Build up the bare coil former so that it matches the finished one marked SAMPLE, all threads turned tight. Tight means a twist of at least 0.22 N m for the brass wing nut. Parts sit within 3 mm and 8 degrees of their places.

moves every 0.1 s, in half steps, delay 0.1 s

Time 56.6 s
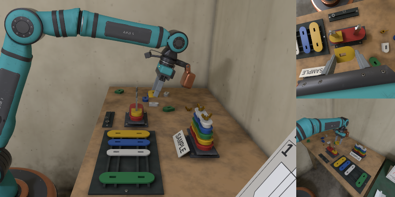C519 R508581511467594496491501600056

R410444564502506502500
R419466555
R443490539
R464508523500502500500
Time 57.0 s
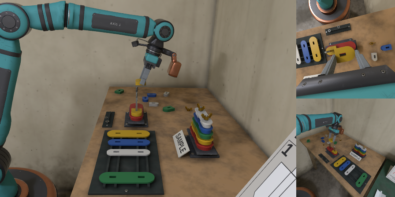C519 R495573521467594498494500600056

R481514511
R492512503
R496506500
hold
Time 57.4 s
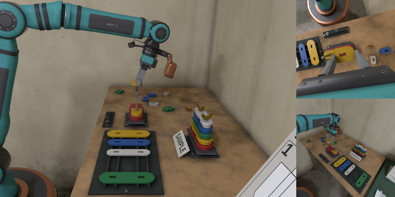C519 R492575523467594498495500600056

hold
hold
R498506498
R498514498
R498522498
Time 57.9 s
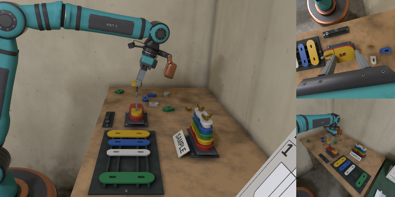C519 R492576523467594498495500600056

R498526498
R498532498
R498540498
R498556498
